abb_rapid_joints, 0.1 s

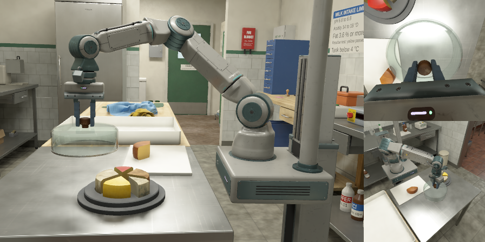R joints 24 45 62 84 -41 75 -56, 609 126 156, 1 0 -100, 99 13 1, 31. Torso joints 518. Camera 356 1150 345, -4 -98 -17, -100 3 3
MoveAbsJ [24.1,45.5,62.3,84.3,-41.4,74.6,-55.6], vmax, fine, tool0;
g_MoveTo 31.1;
Set_torso [518.1];

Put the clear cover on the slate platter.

MoveAbsJ [21.1,43.4,64.0,88.8,-40.5,73.1,-48.9], vmax, fine, tool0;
g_MoveTo 26.0;
